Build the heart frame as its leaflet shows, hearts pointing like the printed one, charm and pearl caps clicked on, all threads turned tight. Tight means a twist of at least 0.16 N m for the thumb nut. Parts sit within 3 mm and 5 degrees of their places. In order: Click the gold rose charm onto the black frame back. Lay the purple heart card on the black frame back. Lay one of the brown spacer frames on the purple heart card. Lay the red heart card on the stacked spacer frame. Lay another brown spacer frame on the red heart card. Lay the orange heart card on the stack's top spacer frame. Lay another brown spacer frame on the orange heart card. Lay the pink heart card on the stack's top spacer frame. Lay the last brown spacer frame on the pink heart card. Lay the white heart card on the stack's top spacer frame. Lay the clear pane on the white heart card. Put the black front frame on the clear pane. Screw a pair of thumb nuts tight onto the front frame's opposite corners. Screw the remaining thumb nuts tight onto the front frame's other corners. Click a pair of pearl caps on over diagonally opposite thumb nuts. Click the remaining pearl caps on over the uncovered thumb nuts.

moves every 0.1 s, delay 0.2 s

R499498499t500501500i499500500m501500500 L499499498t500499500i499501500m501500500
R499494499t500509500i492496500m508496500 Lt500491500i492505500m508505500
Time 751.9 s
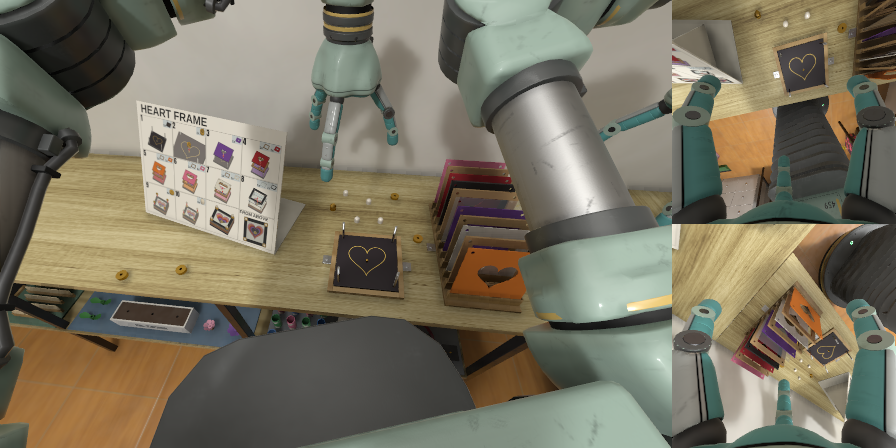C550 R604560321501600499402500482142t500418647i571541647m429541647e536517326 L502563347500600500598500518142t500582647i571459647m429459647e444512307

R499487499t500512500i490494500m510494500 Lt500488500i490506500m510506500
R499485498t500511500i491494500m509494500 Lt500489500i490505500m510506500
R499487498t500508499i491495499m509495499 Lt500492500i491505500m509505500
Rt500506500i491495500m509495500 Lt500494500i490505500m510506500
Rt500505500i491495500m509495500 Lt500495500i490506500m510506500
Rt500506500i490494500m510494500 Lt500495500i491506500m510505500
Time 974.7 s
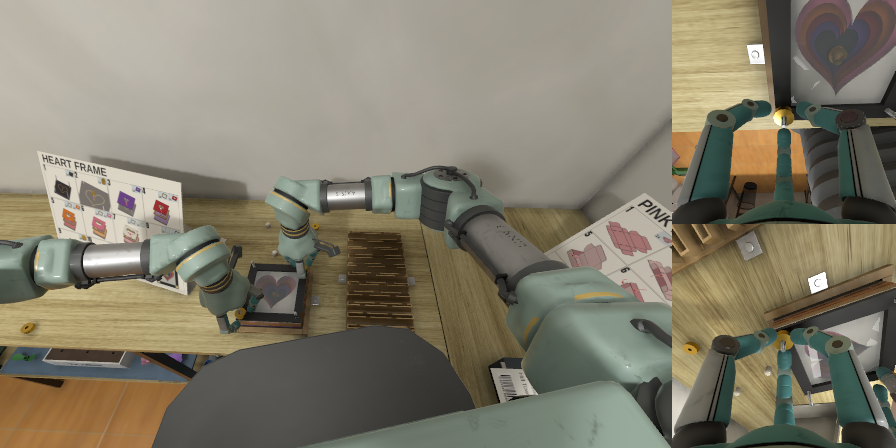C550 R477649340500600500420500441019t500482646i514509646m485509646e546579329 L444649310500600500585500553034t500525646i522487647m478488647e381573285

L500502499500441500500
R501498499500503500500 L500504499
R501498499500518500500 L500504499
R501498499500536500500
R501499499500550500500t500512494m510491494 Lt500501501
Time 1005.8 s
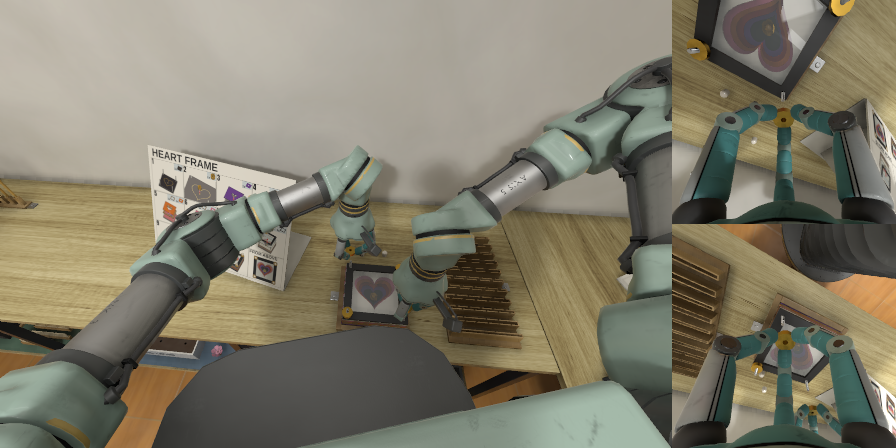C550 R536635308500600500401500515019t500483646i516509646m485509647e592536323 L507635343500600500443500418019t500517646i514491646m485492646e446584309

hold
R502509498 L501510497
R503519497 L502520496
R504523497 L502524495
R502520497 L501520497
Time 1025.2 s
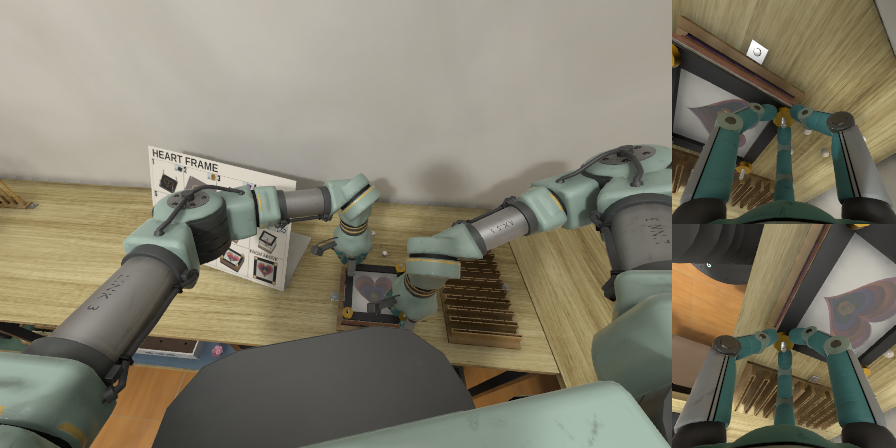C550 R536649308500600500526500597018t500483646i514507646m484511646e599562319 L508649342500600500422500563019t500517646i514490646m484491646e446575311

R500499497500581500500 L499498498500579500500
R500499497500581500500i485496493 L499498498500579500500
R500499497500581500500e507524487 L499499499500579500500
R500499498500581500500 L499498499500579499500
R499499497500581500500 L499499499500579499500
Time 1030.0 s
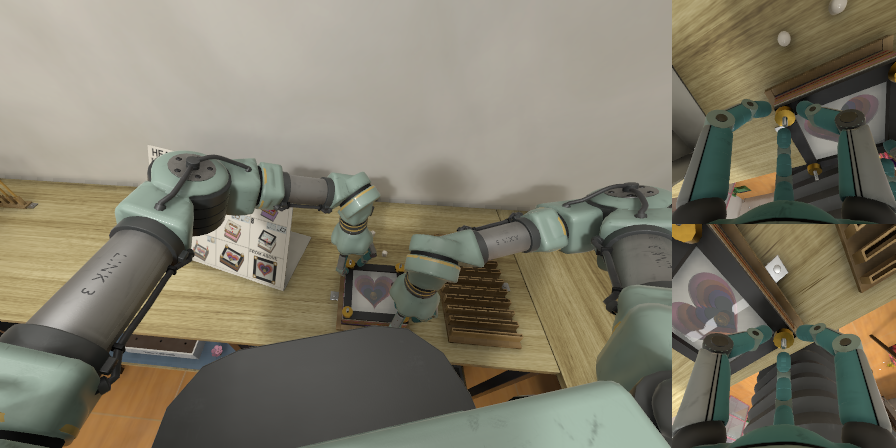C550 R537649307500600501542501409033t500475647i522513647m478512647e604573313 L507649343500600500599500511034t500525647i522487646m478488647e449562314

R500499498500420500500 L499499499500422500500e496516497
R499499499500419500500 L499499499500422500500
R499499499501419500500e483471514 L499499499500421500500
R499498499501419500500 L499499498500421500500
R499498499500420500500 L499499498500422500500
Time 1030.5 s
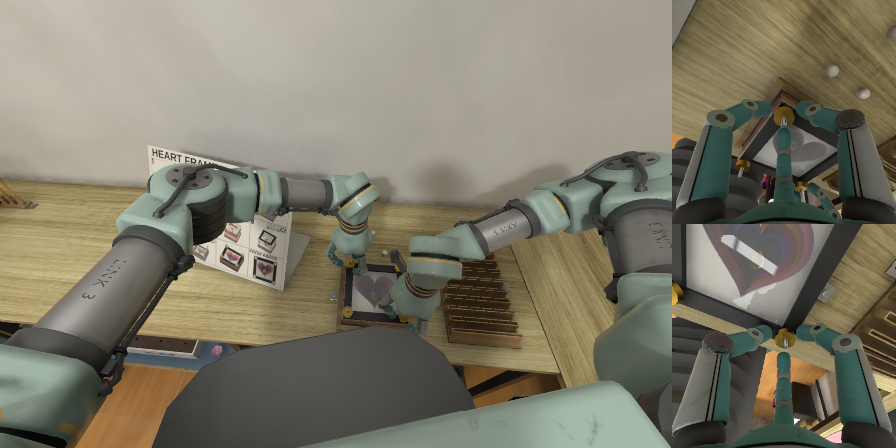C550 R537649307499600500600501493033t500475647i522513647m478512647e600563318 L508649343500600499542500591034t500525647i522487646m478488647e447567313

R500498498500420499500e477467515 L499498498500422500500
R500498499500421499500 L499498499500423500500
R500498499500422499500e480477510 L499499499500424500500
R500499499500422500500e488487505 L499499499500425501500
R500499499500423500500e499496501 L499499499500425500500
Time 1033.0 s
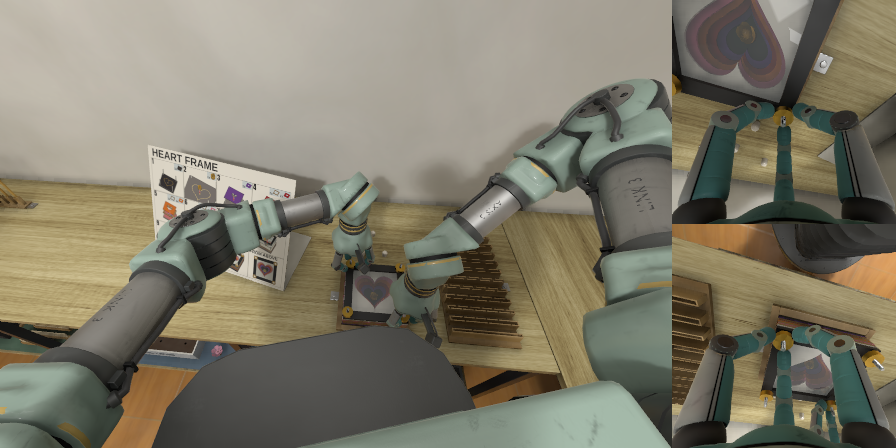C550 R537649307501600500406501535023t500481647i517509647m482510647e587545326 L508649343500600500427500432024t500519647i518489646m483490647e446583309

R499500499500516500500t500503498i497498498m505497497e509508497 L499500499500516500500t500498499i499501499m504502498
R499500499500537500500t500508497i493496496m511493495 L499500499500536500500t500494497i494504497m509505496
R500500499500558500500t500510496i491495494m513492494 L499500499500556500500t500490495i489507494m514508493
R500499499500571500500 L499499499500568500500t500492496i491507495m512506494
R500499499500577500500i490497495 L499499499500574500500i491507495m512506494
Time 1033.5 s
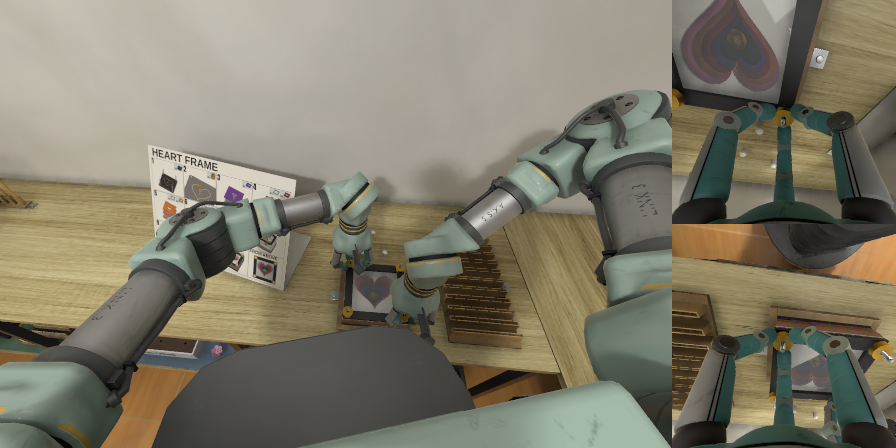C550 R537649308501600500415501553019t500482647i514507647m484510647e589547325 L508649343500600500415500447020t500517647i516490646m484492647e446582309

R500499499500579500500m510491495 L499499498500576500500i492507496m511506495
R500499498500579500500t500508496i488497494m511489494 L499499498500577500500t500491496i491507495m512507494
R500499498501580500500t500509496i486496493m512488493 L499499498500577500500t500490496i489508494m514508493
R500499498500580500500t500510495i485495492m513487492e515526486 L499499498500578500500t500489495i488509493m515508492
R500499498500580500500 L498499499500578500500
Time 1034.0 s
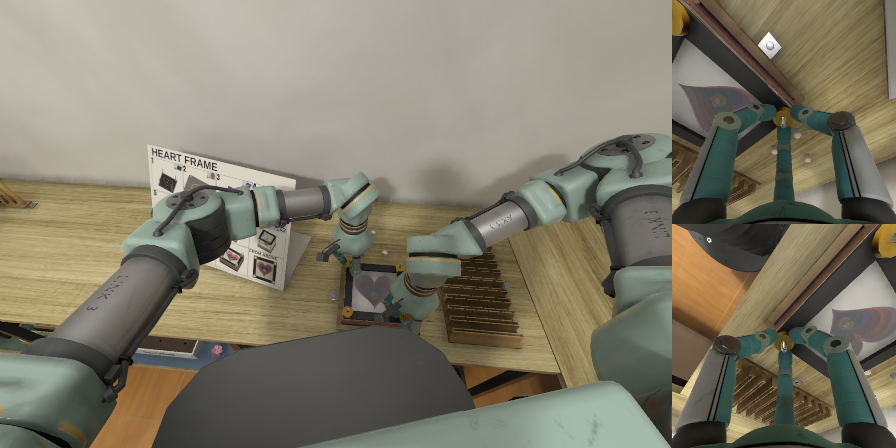C550 R536649308500600499500501600018t500483646i514507646m485511647e598559320 L508649343500600500409500540019t500517646i515490646m485492647e446576311

R500499498500580500500 L498499499500578500500i489509494
R500499497500580500500i484496493 L498499499500577500500
R500499497500580500500 L498499499500577500500
R500499497500580500500 L498499499500577500500
R500499497500580500500 L498499499500578500500e504492501
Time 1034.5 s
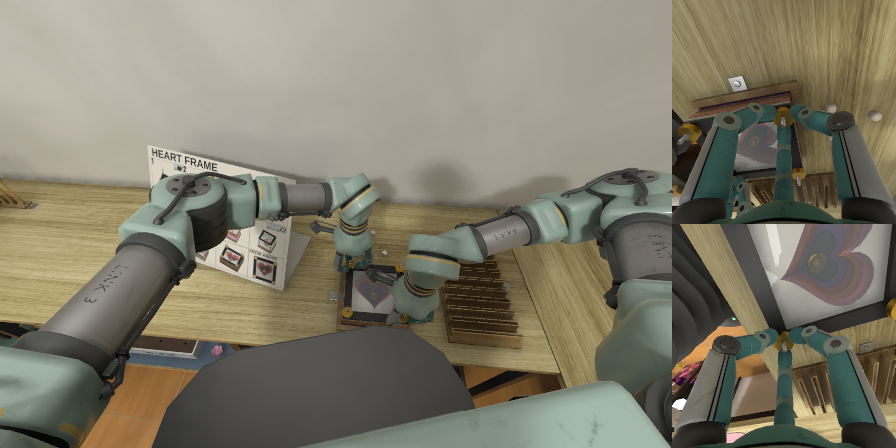C550 R536649308499600500587501550018t500484646i514507646m485510647e603569315 L508649342500600500487500599019t500517646i515490646m485491647e447570313

R500499497500580500500 L498498500500578500500
R500499497500580500500 L498498500500578500500
R499499497500580500500 L498498500500577500500
R499499498500580500500 L498499500501577499500
R499499498500580500500 L499499500501577499500i490510494
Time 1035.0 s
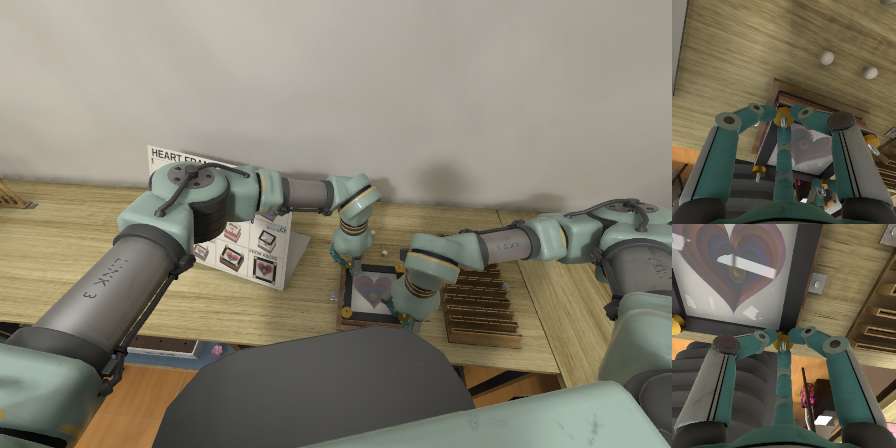C550 R537649308500600501586501449018t500483646i514507646m484509647e606579310 L507649342499600499578501563019t500517646i515490646m485492647e448565314

R498499498500580500500 L499498500500578500500
R498499498500580500500i485498492m513488492 L499498500500578500500
R498499499500580500500 L499498500500578500500
R499499499500580500500 L499499500500578500500
R499498499500580500500e498517490 L499498499501578500500
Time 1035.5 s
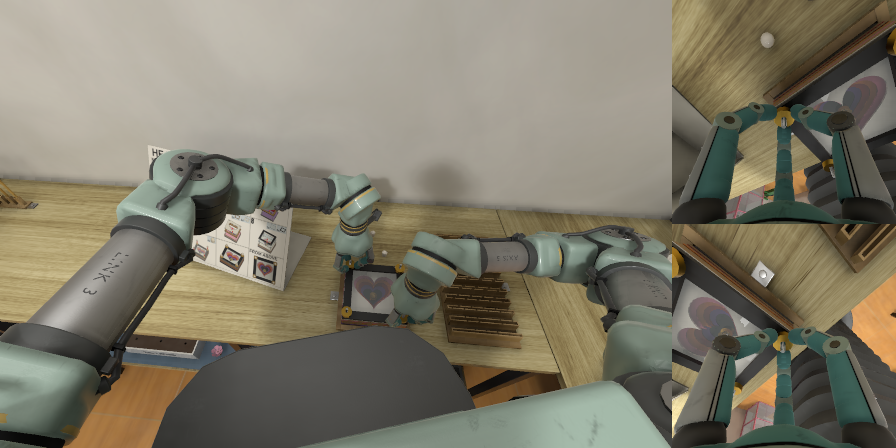C550 R537649307500600500498500400018t500483646i513507646m483509647e606588304 L507649343499600500594500467019t500517646i515491646m485492647e450561314

R499498500501580500500e499509495 L499498499501578500500
R499498500501581500500i486496494e499503499 L499498499500578500500
R499499500500581500500e499501500 L500499499500578500500
R499499500500580500500e500501500 L500498499500577500500
R499499500500580500500e500501499 L500498499500577500500
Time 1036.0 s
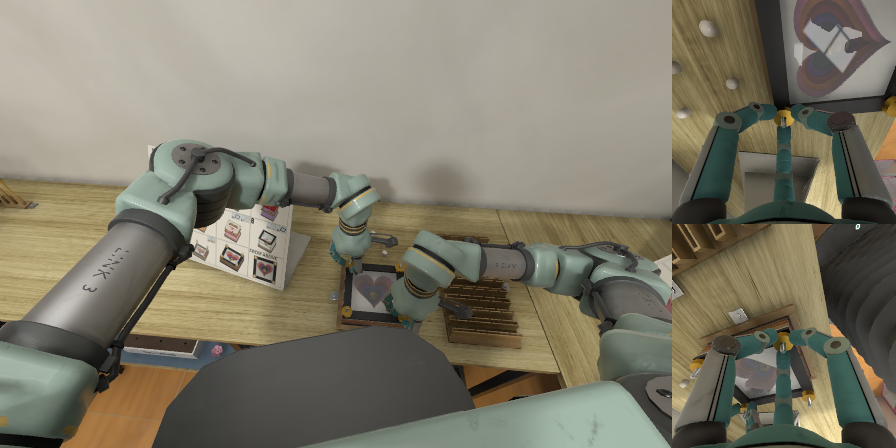C550 R537649307501600500412501453018t500483646i513508646m483509647e606594301 L507649343500600501521501402019t500517646i515491646m485491647e451558315

R499498500500565500500e500501499 L500498498500563500500
R499498500500543500500m515489492 L499499498500542500500m514509493
hold
L499498498t500492497i493507496m509507495
hold
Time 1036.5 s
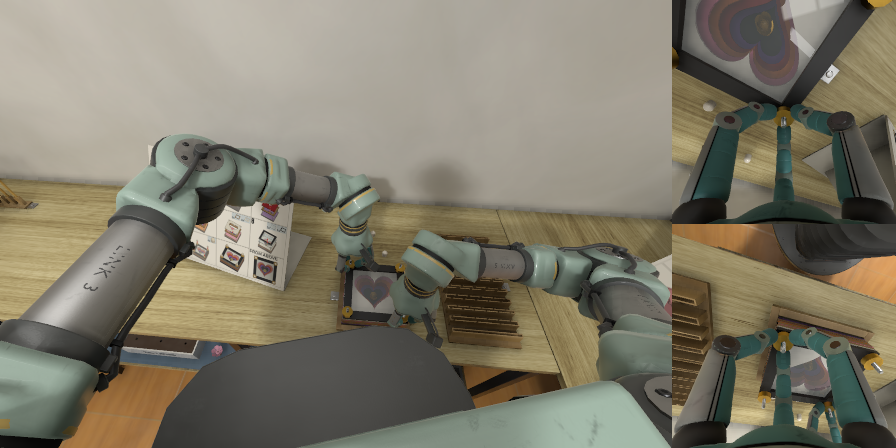C550 R537649307500600499407501536018t500483646i513508646m483509647e606595300 L508649343500600501442501419019t500517646i515491646m485492647e452556315

hold
Rt500510496i487495493m514490492 Lm510506495
Rt500505498i494498497m507495497 Lt500496498i497503498m505503498
R500497500t500499500i500501500m500500501 Lt500501500i501500500m500499500
Rt500498500i501501500m498501500 L499497499500499500500t500502500i501499500m499499500
R500497499501494500500t500497500i502502500m497501500 L499497499500494500500t500503500i502499500m498499500
R499498499501475500500t500497499i502502499m497501499 L499497499500475500500t500504500i503499500m497499500
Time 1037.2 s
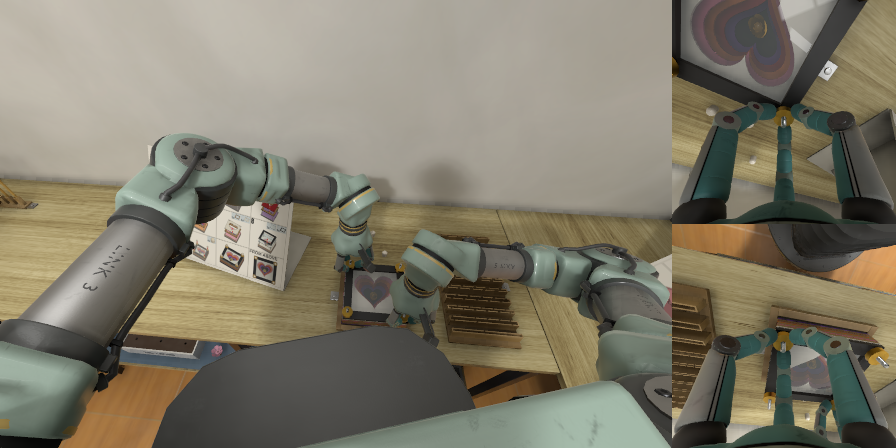C550 R537649307500600499408501540020t500482646i514508646m483510647e605595300 L507649343500600501439501421021t500518647i516490646m484492647e452556315

R499498499500453500500t500495500i506504500m496502500 L500497499500453500500t500506500i505498500m494497499
R499498499500435500500i506503500 L499498499500434500500t500504500i503498500m495497499
R499498499500425499500m499501500 L499499498500424500500i502499500m497498500
R499498498500421499500e500472518 L499499499500419500500m499499500
R499499498500419500500t500499500 L499499498500417500500
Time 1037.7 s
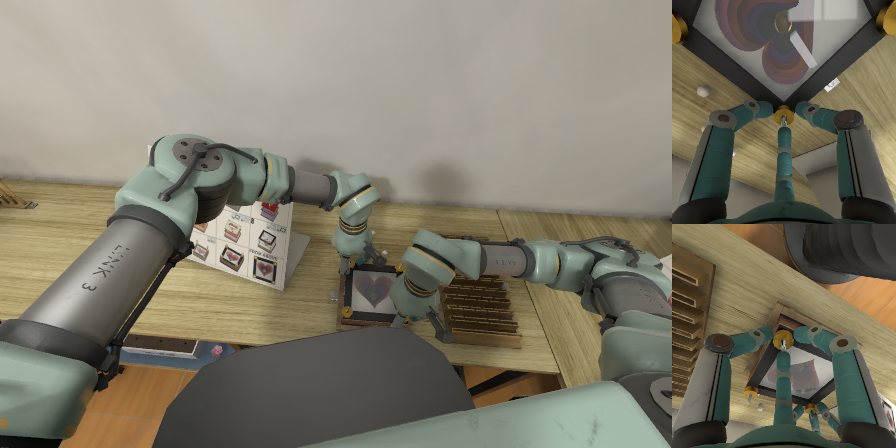C550 R536649308500600500400500504031t500477646i520512646m478512647e606592302 L507649343500600500472500404032t500525647i521488646m479489647e452556315

R499499498500419500500 L500498499501417500500e497512499
R500499499500419500500 L499498499501417500500
R500498499500419500500 L499498499501417500500
R500498499500418500500 L499499498500417500500
R499498499500418500500 L499499499500417500500
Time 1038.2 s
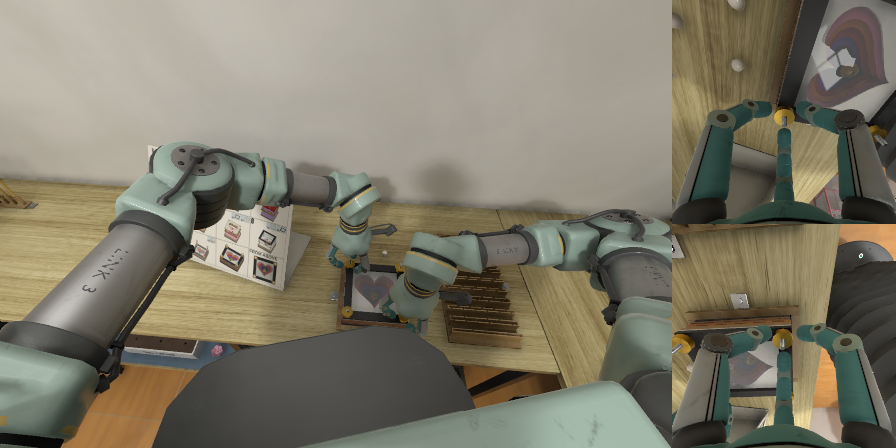C550 R536649307500600500447500415034t500475646i522513646m478512647e606582308 L507649343499600500571501429034t500525647i521488646m478488647e450559314

R499499499500418500500e494473514 L499499499500417500500
R499499498500419500500 L499499499501417500500
R499499499501419500500 L499498498501417500500
R500498498501419500500 L499498498501417500500
R500498499501419500500e490472513 L499499498500416500500
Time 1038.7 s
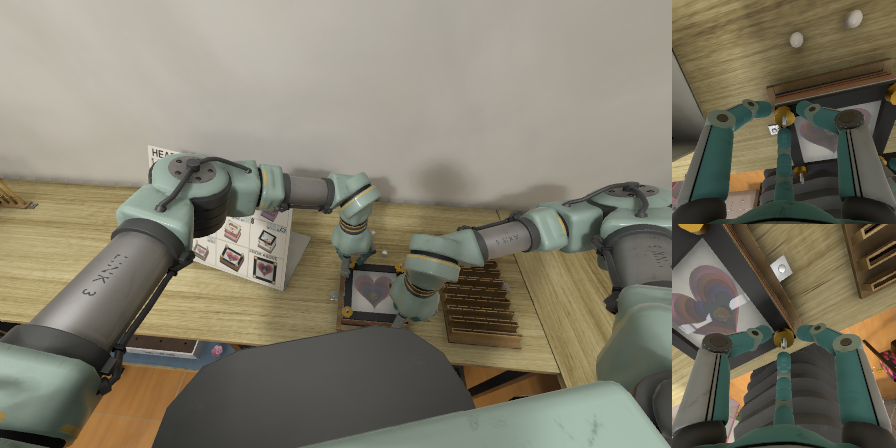C550 R536649308500600500550500413034t500475646i522513646m478512647e604572313 L507649343499600499595501530034t500525647i521488646m478488647e449563314

R500498498500418499500 L499499499500416500500
R499499499500418499500 L499499499500416500500
R499499499500418499500 L499499499500417500500
R499499499500419500500e482469514 L500498499500417500500
R500498499500419500500 L500498498500417500500
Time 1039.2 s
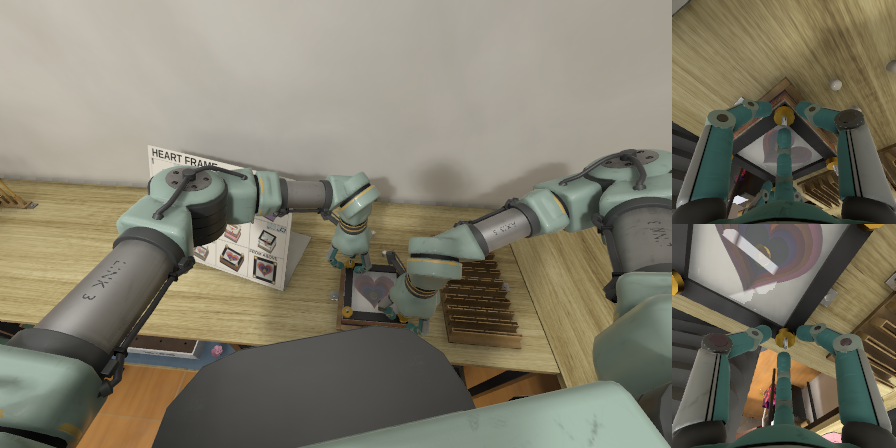C550 R537649307500600500600500502034t500475646i522513647m478512647e600562319 L507649343500600499516501599034t500525647i521488646m478488647e447567313

R500498499500419500500 L500498498500417500500
R500498499500420500500 L499499498501418500500e498520495
R500498499500421499500e479476510 L499499499501419500500
R500499499500422499500e486487506 L499499499500420500500
R500499499500422499500e493494503 L499499499500421500500
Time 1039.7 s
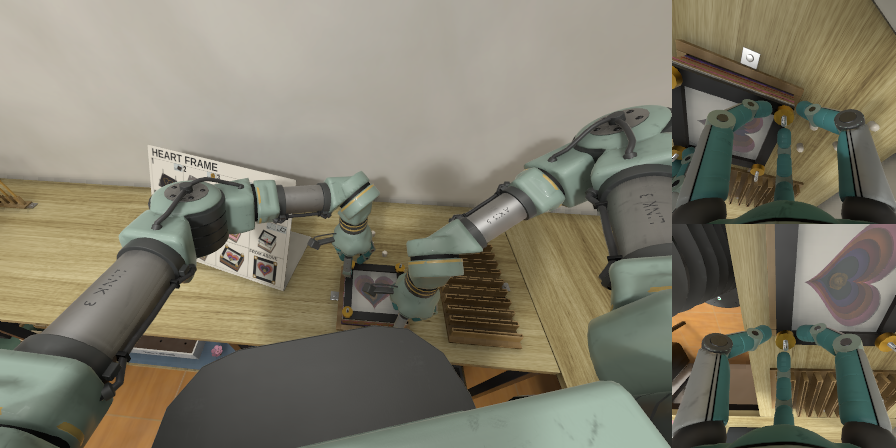C550 R537649307499600500546500589034t500475646i522513647m478512647e592550324 L508649343500600500420500560034t500525647i521488646m478488647e446573312

R500499499500422500500e497497501 L499499498500421500500
R499499499500423500500e497496502 L499498499500422500500
R499499498500439500500 L499498499500437500500
R499499498500461500500 L499499499500460500500
hold
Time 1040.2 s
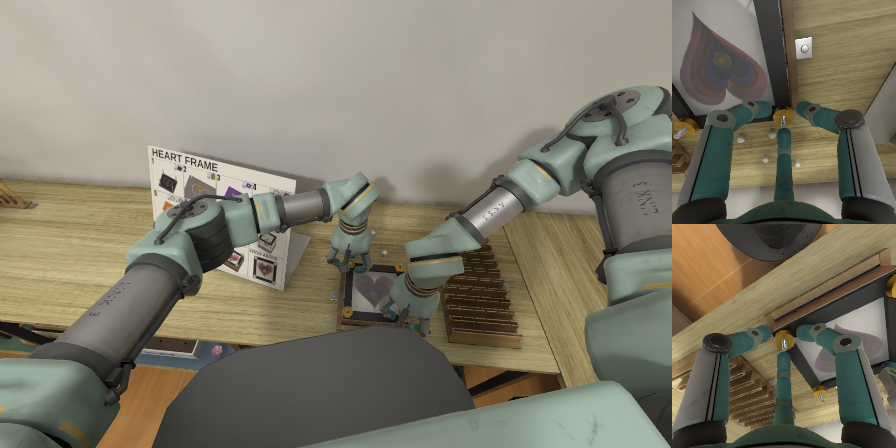C550 R537649308500600500448500585034t500475646i522513647m478512647e589546325 L507649343500600500408500461034t500525647i521488646m478488647e445580310

hold
hold
R499498499
Rt500501500i499499500m503499499 Lt500498500i499501500m502500500
R499499499t500504500i496497500m506497499e502503499 Lt500494500i496502500m505502500
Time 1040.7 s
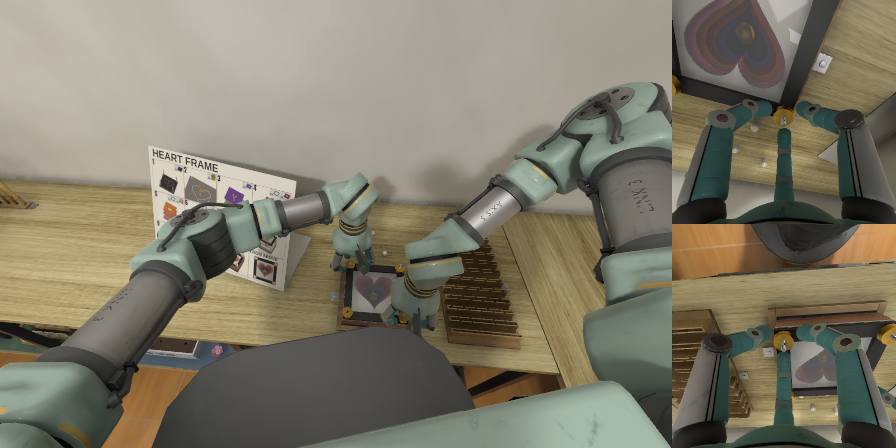C550 R537649307500600499422500563034t500475646i522513646m478512647e587546326 L507649343500600500427500432034t500525647i521488646m478488647e446583309

Re505508497
Rt500504500i496498500 L499500499t500494500i496502500m504503500
R500501498t500504500i496498500m501499500 Lt500494500i496502500m504503500
Rt500504500i496498500m499500500 Lt500499500i496503500m504503500
R499500498500502500500t500504500i496498500 L499499499501502500500i501500500m505503500
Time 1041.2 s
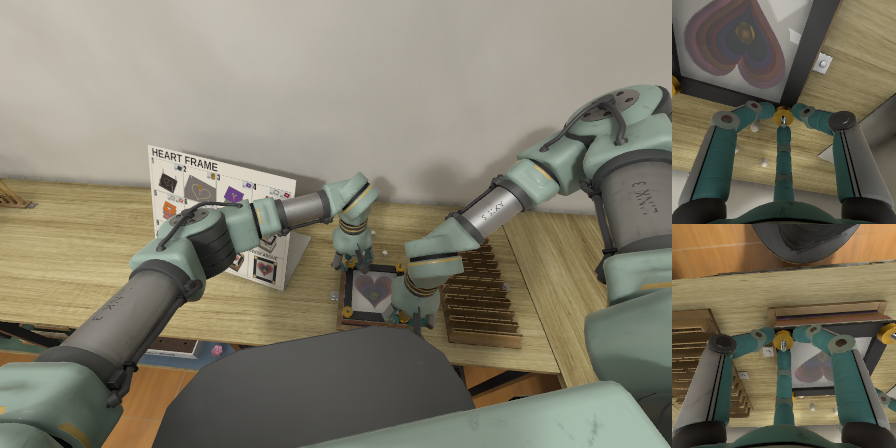C550 R537649308500600500422500563024t500480646i518510647m483510646e589546325 L507649343500600500427500432023t500518647i518490647m483490647e446583309

R499500499500518500500t500504500i499500500 L499500499501518500500t500495498i496502498m504502498
R499499499500541500500t500502499i496498498m504497498 L499500499500541500500t500490496i491505495m508504495
R499499499500562500500t500505497i492495496m510494496 L500499498500562500500t500489495i489507494m509505494
R500499499500575500500t500507496i489494494m512493494 L500499499500574500500t500490496i490507495
R500499499500581500500 L500498499500580500500m510506495
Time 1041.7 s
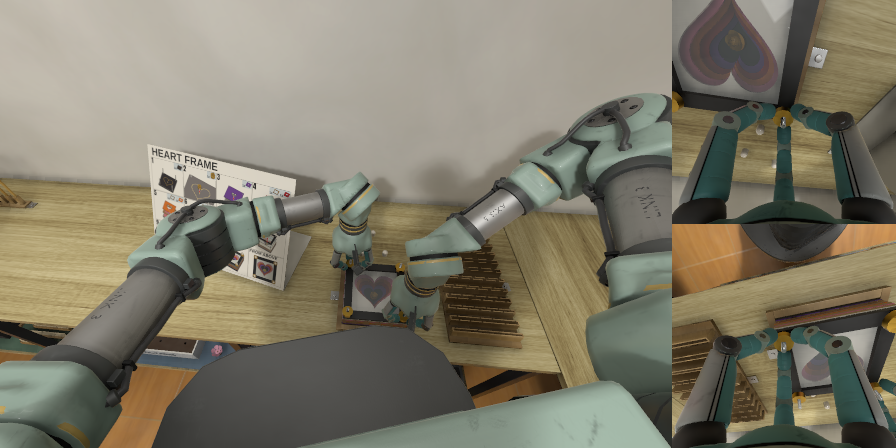C550 R537649308500600499438500578021t500483647i515509647m482511646e591548325 L507649343500600500414500450020t500517647i516490646m485491647e446582310

R500499499500583500500t500508496i488494494m512492494 L499498499500582500500t500490496i489507495m512506495
R500499498500584500500t500509496i486493493m512491494 L499498499500583500500t500488495i488508494m513507494
R500499498500584500500 L499498499500583500500i487509493m514508492
R500499498500584500500m512490494 L499498498500583500500
R500499498500583500500i486494493 L499498498500583500500
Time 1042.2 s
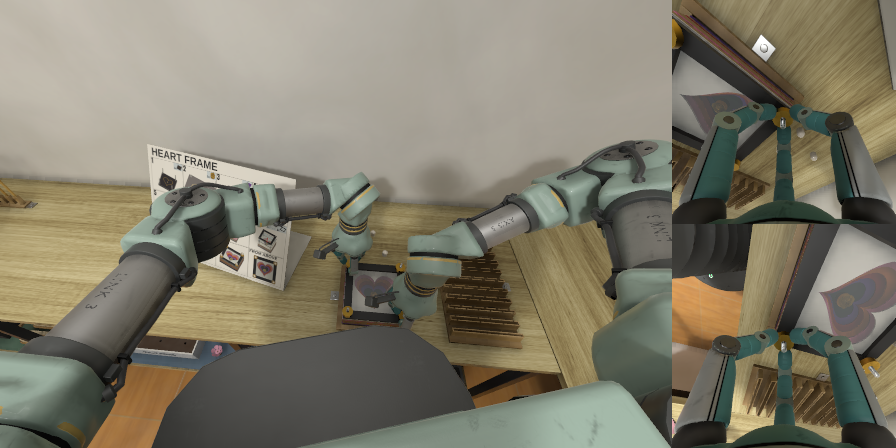C550 R536649308499600500538501592018t500484646i515508646m484511646e599560319 L507649343500600500413500550019t500516647i516490646m485491647e446575312

R500499498500583500500 L499498498500583500500
R500499497500583500500 L499498498500583500500
R500499498500584500500 L499498499500583500500
R500499498500584500500 L499498499500583500500
R499499498500584500500e504523487 L499498499500583500500
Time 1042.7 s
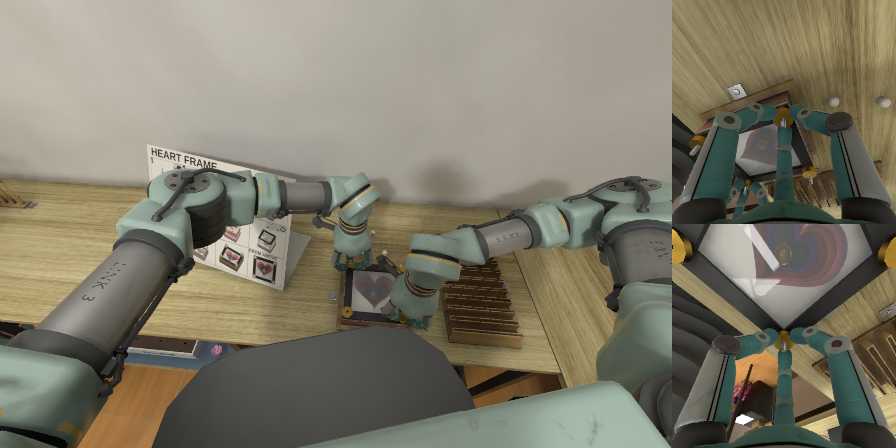C550 R537649308499600500600501508018t500483646i515508646m485510646e604571313 L507649342500600500504500600019t500516647i515491646m484492646e447568313

R499499498500584500500i486495493m510490494 L499498499500583500500
R499499499500584500500m508488494 L498498499500583500500i489508494m514506493e506492501
R499500499500584500500 L498498499500583500500
R499501499500584500500t500505498i491500497m502492498 L498498499500583500500t500488494m516506492
R499502499500584500500i496498498m504499498 L498498499500584500500i489508494m516507492
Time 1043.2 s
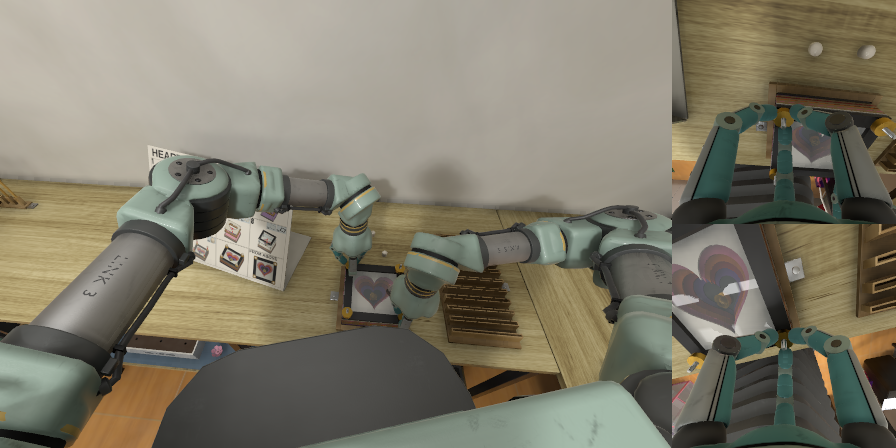C550 R537649308500600500552501415013t500485645i513506645m487508645e606581308 L508649343500600500591500542018t500516647i515491646m484492646e449563314

R499502499500584500500i495497498m506499498 L498498499500584500500
R499502500500584500500t500502499i494497497m507498497 L498498499500583500500
R499502499500584500500t500503499i492496497m507497497e498522487 L498498500501583500500
R499502499500584500500t500504498i491496495m508495496e498515491 L498498500501583500500
R499502499500584500500t500504498i489496494m508494495e499508495 L498498500501584500500
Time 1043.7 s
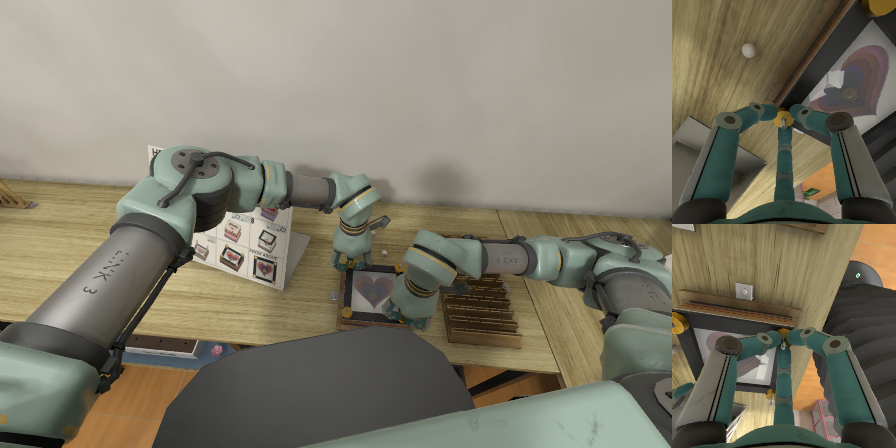C550 R537648308500600500447500415011t500488644i513506645m488508645e606591303 L508649343500600500579500439018t500517647i515491646m484492646e450560315

R499502500500584500500e499505497 L498498500500584500500i491511494m517502492
R500502500500584500500e500503498 L499498500500584500500i491513493m516499493
R500502500500583500500e500503498 L499498500500583500500i492514494m515498494
R500502499500567500500e500502499 L500498500500566500500t500491496i495513495m512496496
R500502499500543500500 L500498500501543500500i495517495m515494496
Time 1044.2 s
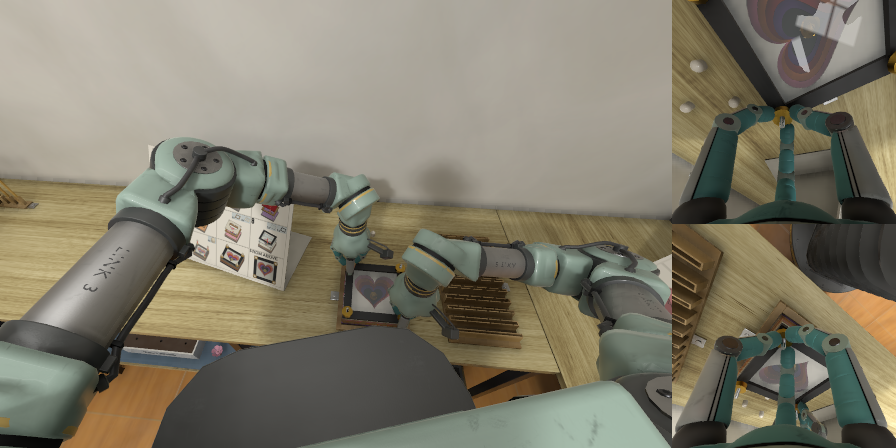C550 R537648308500600500400500508012t500488644i515501644m491513644e606595301 L507650343500600500482500402018t500516646i514487646m485497645e452557315

L502498498500521500500t499489495i494520493m514495495
Lt499488494i494521492m511500495
Lm510500496
hold
Rt500504499i489498496m505490496 Lt500489495i492516493m508501497
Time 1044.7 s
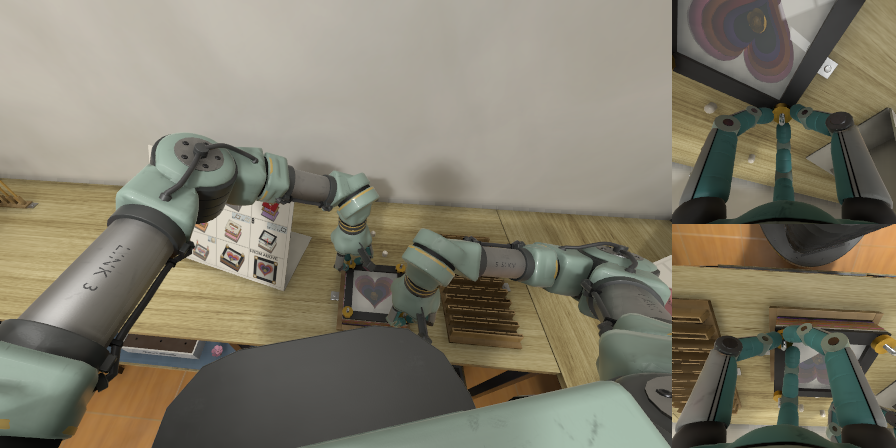C550 R537648307501600499416501553012t500489643i514499644m494516643e606595301 L507649343500600501439501421017t500516647i513485646m489493644e452556315

Rt500502500i492499497m503492497 Lt500495498i497508498m504500499
R500501500t500495502i500504500m496496500 L501498496t500501500i501500500m500499500
R500500500t500488503i508508502m489500502 L501497496t500502500i502500500m499499500
R500500500500498500500t500486503i510509502m486501503 L501497496500498500500t500503500i504499500m499498499
R500500499500482500500t500485504i507511503m485498503 L501498497500482500500t500503499i505499500m498497499
R499499499500460500500t500494502m492497502 L500498498500461500500t500506499i507500500m495495500
R498498499501441500500t500499501i500504501 L499498498500441500500t500505500i505502501m493495501
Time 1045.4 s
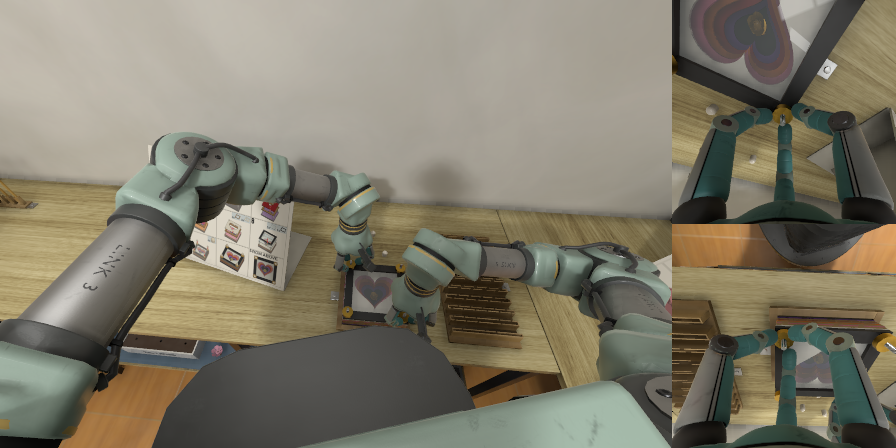C550 R537649308501600500416501554024t500480645i519505645m486515645e606595300 L507649343500600500439500421022t500519647i514484646m485493645e452555315

R498498499501429500500t500501500 L498498499500429499500i504503500
R499498499500424500500 L498499499500424499500i502503500
R499498499500423500500 L499499499500422500500m499500501
R499498499500422500500e499473515 L500499498500422500500
R499498498500422500500 L500498498500422500500e497510499
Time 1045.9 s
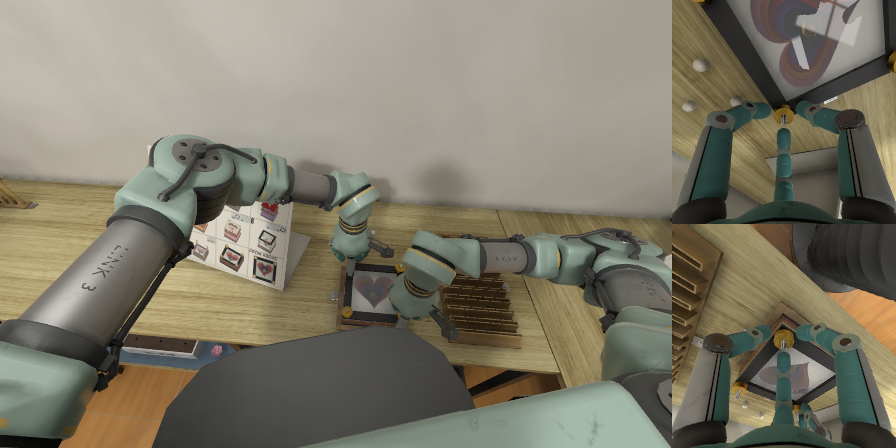C550 R537649308500600500401500488034t500475647i522512647m478512647e606589304 L507649343500600500503500400034t500525647i521486646m479487646e451556315

R500498498500421500500 L499498498501422500500
R500499498500422499500 L499499499500421500500
R499499499500422499500 L499499499500421500500
R499499499500422500500 L499499499500421500500
R499498499500421500500e494475513 L499498499500421500500
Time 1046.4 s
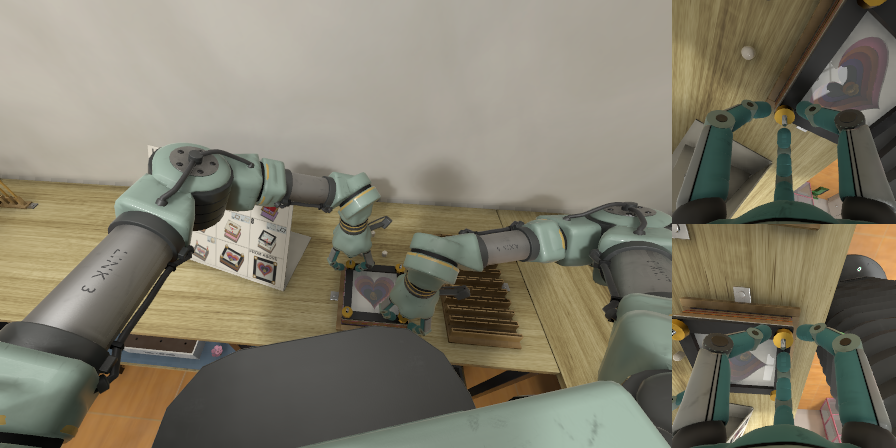C550 R537649307500600500460500408034t500475647i522512647m478512647e605579310 L507649343500600500587500451034t500525647i521487646m478488647e450559314

R500498499500421500500 L499499499500421500500
R499498499500421500500 L499499498500421500500
R500499499500422500500e491472513 L499499498500421500500
R499499499500422500500 L499498499501421500500
R500499499500422500500 L499499498500421500500e498516498
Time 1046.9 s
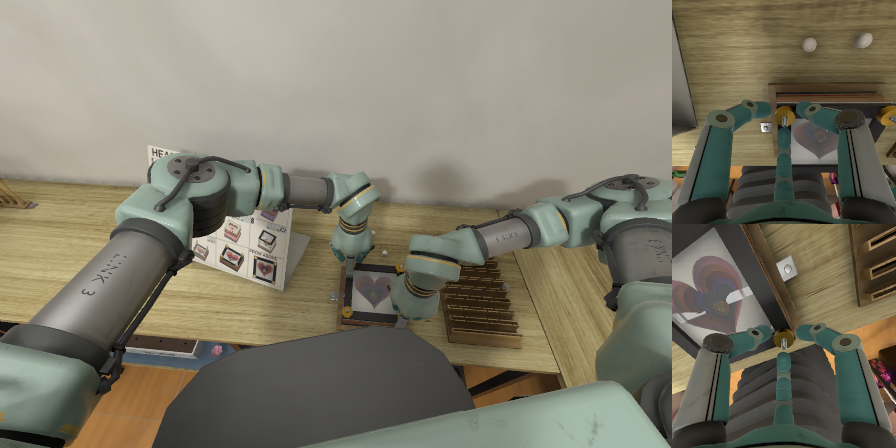C550 R537649307500600500558500419034t500475647i522512647m478512647e603570315 L507649343500600499586500550034t500525647i521487646m478488647e449563314

R499498499500422500500 L499499499500421500500
R500498499500421500500 L499499499500421500500
R499498499500421500500 L499499499500422500500
R500499499501421500500e490481508 L499498499500422500500
R500499499501422500500e493491504 L500498498500422500500
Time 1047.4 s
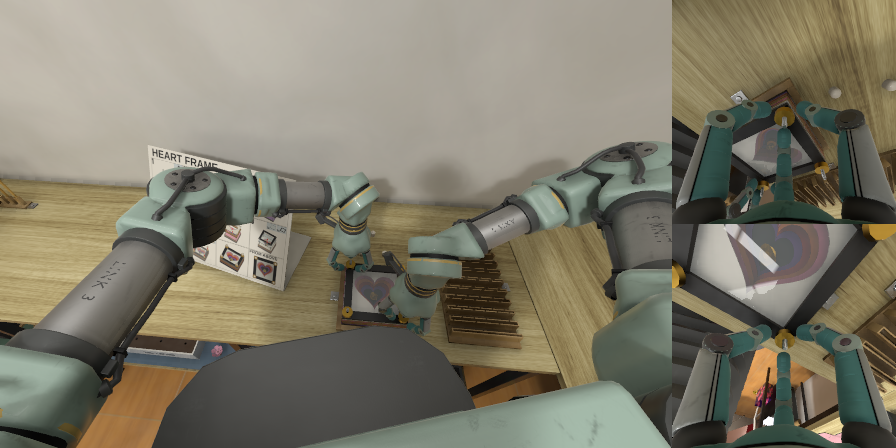C550 R536649307499600500600501509034t500475647i522512647m478512647e599560320 L507649343500600499500501600034t500525647i521487646m478488647e447568313

R500499498500423500500e499497501 L499498498500422500500
R499498498500438499500e499500501 L500499498500437500500
R499498498500460499500 L499499499500460500500
R499499499
hold
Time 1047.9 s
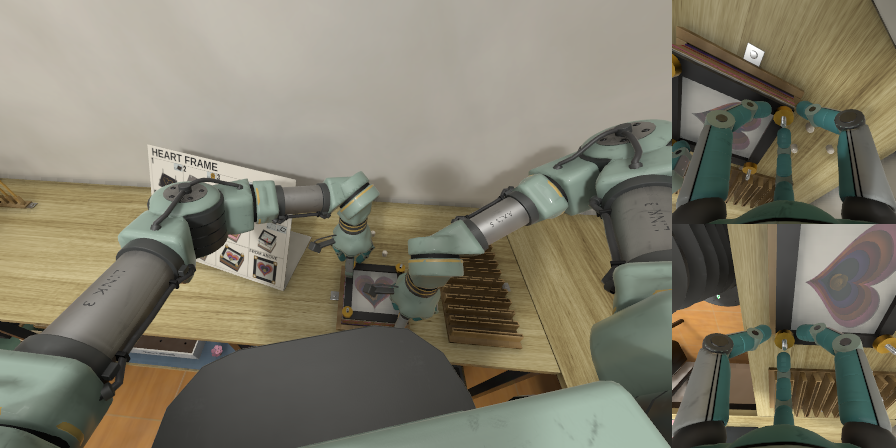C550 R537648307499600500546500589034t500475647i522512647m478512647e596555322 L507648342501600500416501554034t500525647i521487646m478488647e445573312

hold
hold
R499499498500480500500e502500500 Lt500498500i500501500m502501500
R499499498500460500500e502500500 L499500499t500494500i497503500m504502500
R499499498500443500500e500498501 L499500499500500501500m505502500
